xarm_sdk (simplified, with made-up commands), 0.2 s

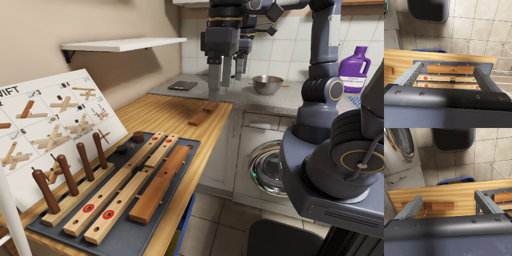R 367 -89 249, 0 0 -100, 0 100 0, 110. L 370 249 282, 0 0 -100, 0 100 0, 110. Base. Camera 283 665 401, 31 -83 -46, -94 -35 -1
right.set_servo_cartesian([366.6, -88.9, 248.8, -180.0, -0.1, 180.0])
right.set_gripper_position(850)
left.set_servo_cartesian([369.7, 249.4, 282.4, -180.0, -0.1, 180.0])
left.set_gripper_position(850)
base.move(0.0, 0.0, 0.0)

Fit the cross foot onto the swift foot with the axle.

right.set_servo_cartesian([367.0, -88.9, 249.2, -180.0, -0.1, 180.0])
left.set_servo_cartesian([370.2, 249.4, 282.6, -180.0, -0.1, 180.0])
